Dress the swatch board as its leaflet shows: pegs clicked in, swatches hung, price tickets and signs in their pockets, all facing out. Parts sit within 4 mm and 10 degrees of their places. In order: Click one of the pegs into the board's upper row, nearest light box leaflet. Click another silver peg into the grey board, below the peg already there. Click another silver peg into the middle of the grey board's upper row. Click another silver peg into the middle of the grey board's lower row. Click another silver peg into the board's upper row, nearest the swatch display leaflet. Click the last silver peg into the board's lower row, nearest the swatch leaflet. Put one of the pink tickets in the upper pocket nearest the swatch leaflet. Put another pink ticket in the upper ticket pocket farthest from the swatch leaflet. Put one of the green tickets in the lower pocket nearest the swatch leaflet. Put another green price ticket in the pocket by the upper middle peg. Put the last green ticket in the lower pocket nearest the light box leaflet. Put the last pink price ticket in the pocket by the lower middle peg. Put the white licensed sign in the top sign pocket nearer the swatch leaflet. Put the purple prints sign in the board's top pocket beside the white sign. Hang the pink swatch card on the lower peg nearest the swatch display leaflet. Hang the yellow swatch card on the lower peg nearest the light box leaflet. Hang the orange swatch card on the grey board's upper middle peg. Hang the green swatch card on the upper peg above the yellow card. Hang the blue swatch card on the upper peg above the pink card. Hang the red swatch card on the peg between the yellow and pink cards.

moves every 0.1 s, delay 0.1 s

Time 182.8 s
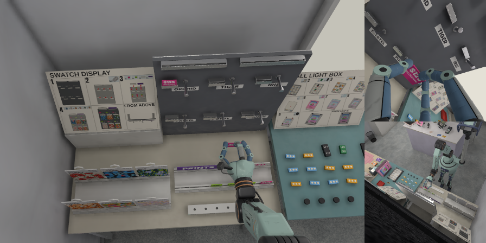C566 R549755350495517598588455513036t500463647i494497634m471517646e551668243

R523456521499500501500
R523456523499500502500
R522457524
R521458526
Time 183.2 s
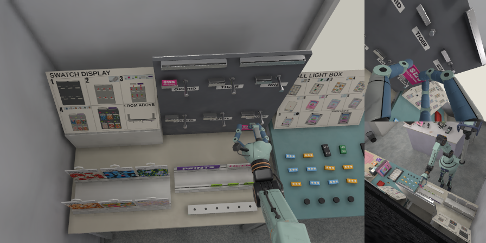C566 R560735359494518598589457513036t500463647i494497634m471517646e554664235

R520461529500500501500
R519464532
R517468539
R514475541
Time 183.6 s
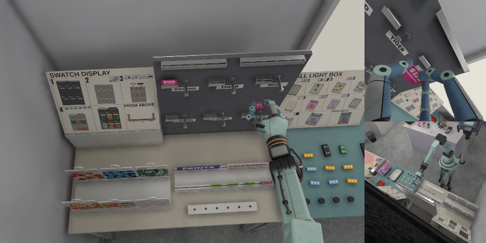C566 R568718372494518598589457514036t500463647i494497634m471517646e556665238

R509485541
R503495536501500501500
R499500527
R498502517
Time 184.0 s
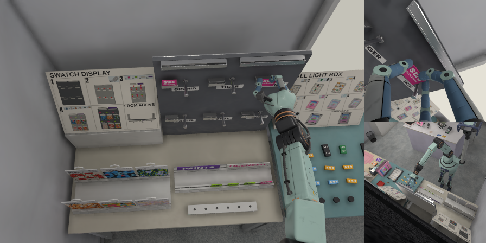C566 R572713389494518598590458513036t500463647i494497634m471517646e559672249

R499502509500500500500
hold
hold
hold
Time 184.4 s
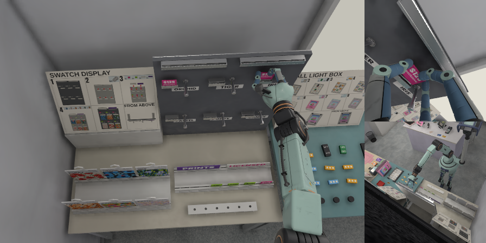C566 R572713392494518598590458513036t500463647i494497634m471517646e559673251

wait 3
R500501500500500501500
R499502501501501502500
R500503501501501502500
R500503500
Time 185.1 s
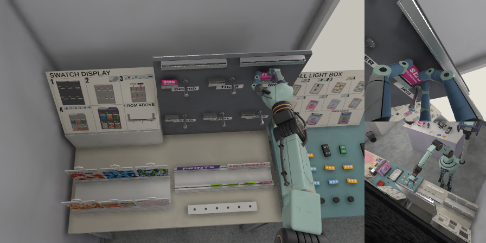C566 R572714393494517598591460512036t500463647i494497634m471517646e559673251

R500503500
R500503500
hold
R501501500
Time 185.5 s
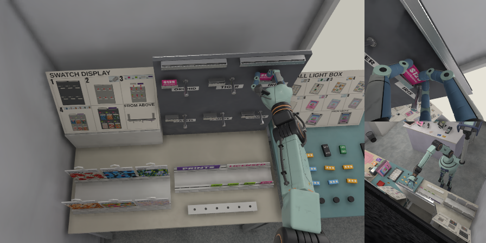C566 R572715393494517598591460512036t500463647i494497634m471517646e559674251

R501502500
R502502500
R501501500500500499500
R500501500500500498500
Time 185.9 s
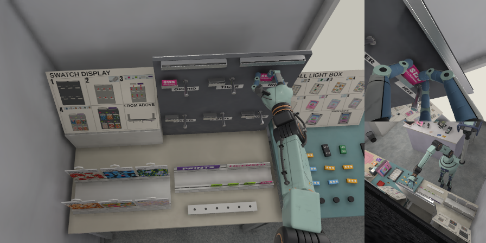C566 R572716393494517598591460512036t500463647i494497634m471517646e559674252

R499503500500500498500
R498504500500500497500
R498504500500500496500
R498504500500500496500
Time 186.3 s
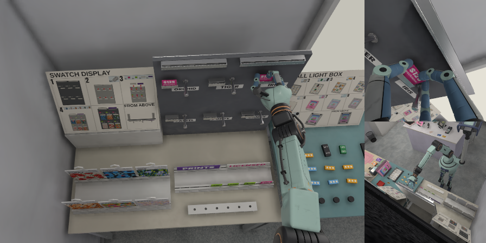C566 R571717393495517598589455512036t500463647i494497634m471517646e559674252

R498504500500500497500
R498504500500500497500
hold
R499501500
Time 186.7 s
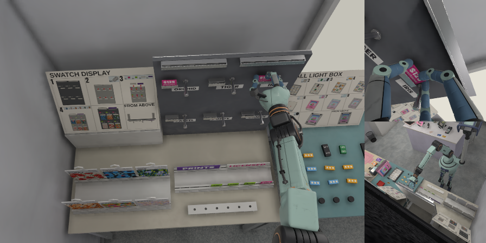C566 R571719393496517598587452512036t500463647i494497634m471517646e558674252

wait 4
Rt500489500m491505500
Rt500479499m488507500
Rt500478499m488507500
Rt500488499
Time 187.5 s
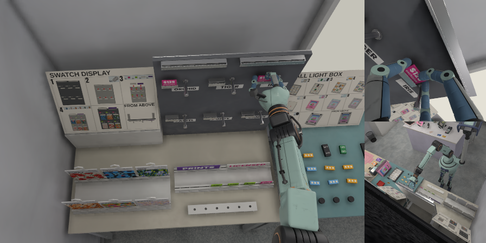C566 R571719393496517598587452512051t500450647i494497634m463522647e558674252

Rt500502500m499500500
Rt500508500m502498500
Rt500508500m503497500
hold
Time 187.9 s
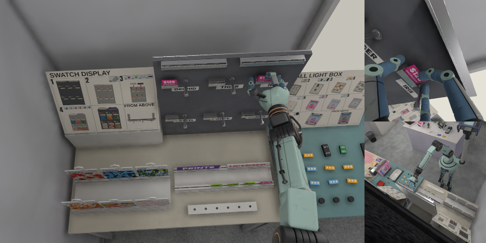C566 R571719393496517598587452512054t500448647i494497634m460523647e558674252

hold
Rt500501500
Rm501500500
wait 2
R500498499
R500496498
R500495492
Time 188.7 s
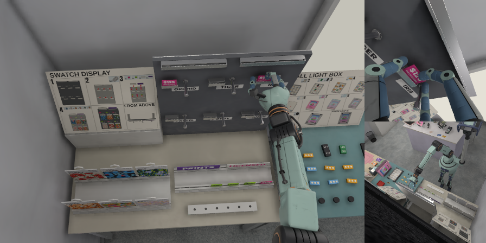C566 R571718392496517598587452512050t500451646i494497634m462522647e558674252

R501497484
R501498472
R500501463
R496510458
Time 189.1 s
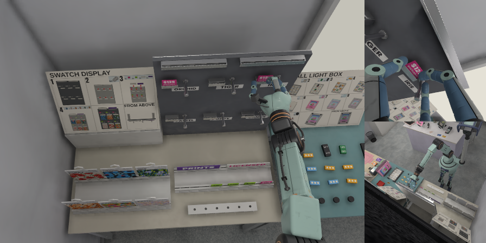C566 R571717383496517598587452512050t500451646i494497634m462522647e557668243

R492520457
R489529460
R487536465
R486541469500500499500
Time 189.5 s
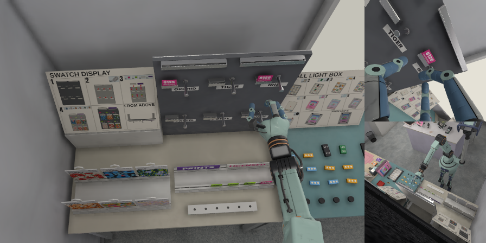C566 R567727365496517598587452512050t500451646i494497634m463522647e555664235

R485543472
R484544476
R484546478
R484546480
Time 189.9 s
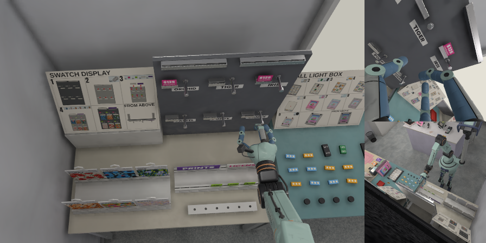C566 R560746353496517598587451512050t500451646i494497634m463522647e554667241

R484546481
R483547481
R484547482
R484547483
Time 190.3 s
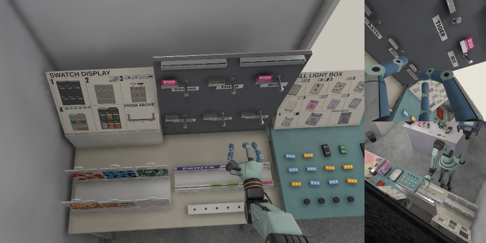C566 R553766345496517598587451512050t500451646i494497634m463522647e552676255

R484547484
R484549485
R485548486500499499500
R486549486
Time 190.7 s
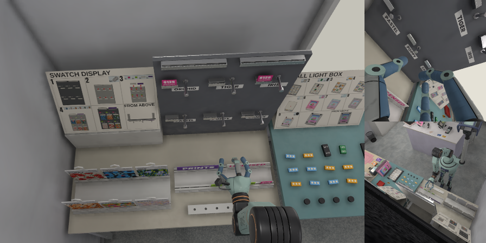C566 R546788338496517598586451512050t500451646i494497634m463522647e548693272

R487548487500500500500
R487548488
R488549489
R490550490
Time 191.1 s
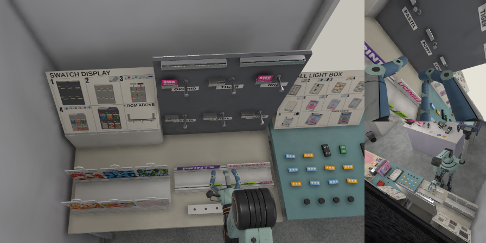C566 R540809333495517598586451513050t500451646i494497634m463522647e541716284

R492550492
R495546494
R497540496
R498530498
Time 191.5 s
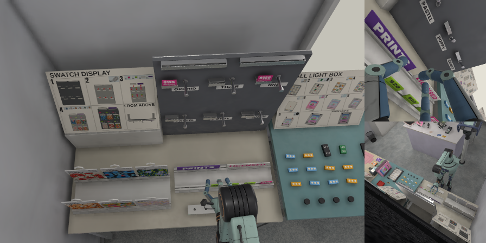C566 R537830329496517598586451512050t500451646i494497634m463522647e538738289

R499520499
R500510500
hold
hold
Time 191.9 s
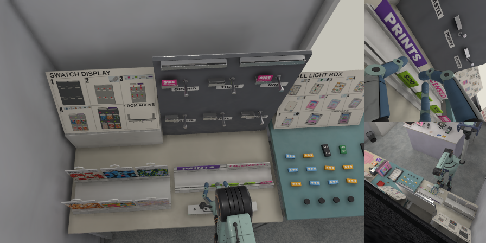C566 R537838329496517598586451512050t500451646i494497634m463522647e537743290

hold
hold
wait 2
R502506499
R504511498500500499500
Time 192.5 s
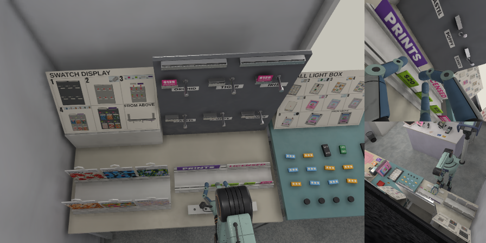C566 R537839329496517598586451513050t500451646i494497634m463522647e538744290

R503511498
R501510499
R500506500
hold
